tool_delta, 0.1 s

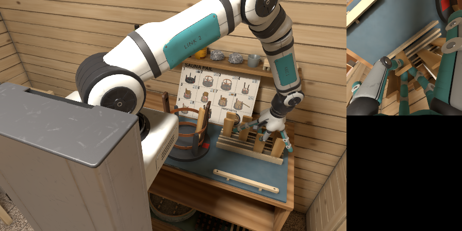R 370 663 726, -8 97 23, 37 -19 91, 19, tips 0 -17 147, 113 -37 129, 10 15 147, -11 14 147, -113 -37 129. Base. Camera 819, -1 61 79, 100 1 0

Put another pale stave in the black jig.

R500500500500500500481t500506500i500500500m497496500r504495500l500500500 B500500500
